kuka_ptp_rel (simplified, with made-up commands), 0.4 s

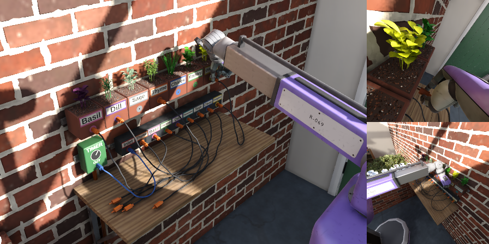R joints 12 98 210 -31 -80 91, 782 -247 266, 30 5 -95, -10 -99 -9, 0, tips 16 37 122, 16 61 122, 7 33 70, -8 29 64, -17 31 57. Torso joints 709. Base. Camera -27 817 878, 58 -62 -53, -73 -68 0

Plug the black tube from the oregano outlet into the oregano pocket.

SET_thumb({thumb_x 0.3, thumb_y 8.1, thumb_z -3.6})
SET_index({index_x 2.1, index_y -7.8, index_z -2.6})
